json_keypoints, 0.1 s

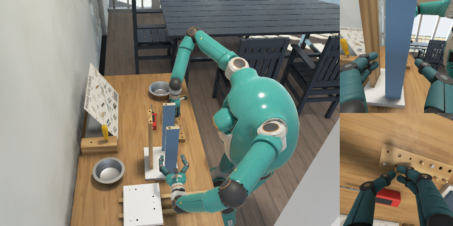R 339 -302 72, 0 0 -100, -31 95 0, 1, tips 0 -10 146, 12 9 147, -12 8 146. L 412 121 194, 1 -100 3, -100 0 3, 80, tips 0 49 145, 12 -48 147, -12 -47 146. Base. Camera 576 954 1283, -12 -72 -68, -99 13 4
{"right": {"points": [339.6, -301.6, 192.4, 342.4, -311.9, 72.4, 335.9, -292.0, 72.4], "thumb": [0.0, -9.6, 145.5], "index": [11.5, 9.1, 147.1], "middle": [-11.5, 7.7, 146.0]}, "left": {"points": [411.1, 240.5, 190.0, 362.0, 120.3, 195.5, 461.6, 120.8, 192.7], "thumb": [0.0, 49.3, 145.2], "index": [11.5, -47.6, 146.8], "middle": [-11.5, -47.3, 146.3]}, "base": [0.0, 0.0, 0.000]}

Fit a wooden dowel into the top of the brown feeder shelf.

{"right": {"points": [339.5, -301.6, 195.4, 342.2, -311.5, 75.4, 336.0, -292.5, 75.3], "thumb": [0.0, -8.0, 145.0], "index": [11.5, 6.7, 146.3], "middle": [-11.5, 7.8, 146.0]}, "left": {"points": [411.3, 240.7, 190.6, 361.9, 120.5, 195.9, 462.1, 121.0, 193.2], "thumb": [0.0, 49.7, 145.1], "index": [11.5, -48.3, 146.7], "middle": [-11.5, -47.7, 146.3]}, "base": [0.0, -0.1, 0.000]}
